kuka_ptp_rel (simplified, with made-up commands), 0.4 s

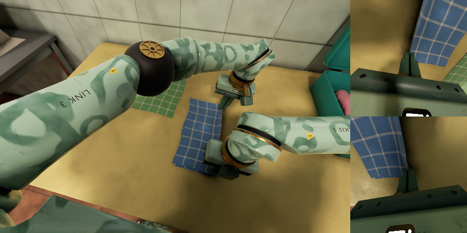R joints 93 29 -100 131 -136 92 75, 343 -56 803, 0 14 -99, 3 -99 -14, 2. L joints 99 -17 -109 37 -113 100 24, 580 -59 800, -1 14 -99, -1 99 14, 2. Torso joints 223. Base. Head 15 55. Camera 187 18 1245, 55 15 -82, 26 -97 0

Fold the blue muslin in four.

R: PTP_REL {A1 -0.06, A2 0.29, A3 -0.08, A4 0.07, A5 -0.03, A6 -0.16, A7 -0.19}
R: GRIP(1.4)
L: PTP_REL {A1 -0.01, A2 -0.16, A3 -0.01, A4 -0.19, A5 0.01, A6 0.04, A7 -0.05}
L: GRIP(1.2)
